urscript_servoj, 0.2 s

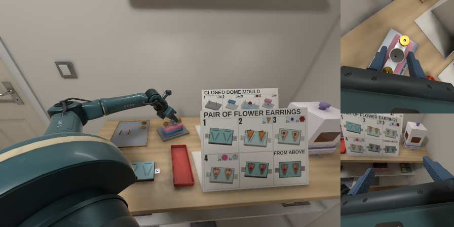R joints -18 50 76 138 -67 82 -32, 299 -342 1127, 77 54 -34, 63 -67 38, 110. L joints 48 81 -50 100 -106 54 16, 525 459 903, 60 -4 -80, -6 -100 0, 46. Torso joints 334. Base. Head 44 31. Camera 94 63 1285, 62 60 -51, 70 -72 0
servoj([-0.3123, 0.8770, 1.3292, 2.4036, -1.1694, 1.4363, -0.5526]) # right
rq_move(0) # right
servoj([0.8354, 1.4080, -0.8705, 1.7368, -1.8531, 0.9384, 0.2846]) # left
rq_move(148) # left
set_torso([0.334])
set_base([0.000, 0.000, 0.0000])
set_head([0.7686, 0.5396])

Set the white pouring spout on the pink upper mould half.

servoj([-0.3122, 0.8762, 1.3302, 2.4036, -1.1687, 1.4371, -0.5530]) # right
servoj([0.8396, 1.4216, -0.8643, 1.7505, -1.8429, 0.9470, 0.2860]) # left
set_head([0.7661, 0.5397])
